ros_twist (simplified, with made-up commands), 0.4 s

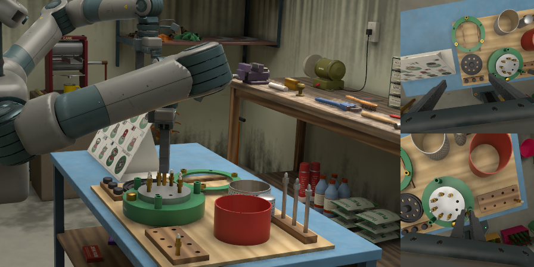R 482 -75 172, 0 0 -100, -42 -91 1, 15. L 546 261 325, 0 0 -100, 0 -100 0, 128. Base. Camera -115 -1632 646, 40 89 -22, 92 -40 4

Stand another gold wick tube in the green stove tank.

right_twist: {linear: {x: -0.001, y: 0.071, z: -0.072}, angular: {x: 0.00, y: 0.00, z: -0.14}}
right_gripper: {position: 0.008}
left_twist: {linear: {x: 0.000, y: 0.002, z: 0.000}, angular: {x: 0.00, y: 0.00, z: 0.00}}
left_gripper: {position: 0.128}
cmd_vel: {linear: {x: 0.000, y: 0.000}, angular: {z: 0.000}}
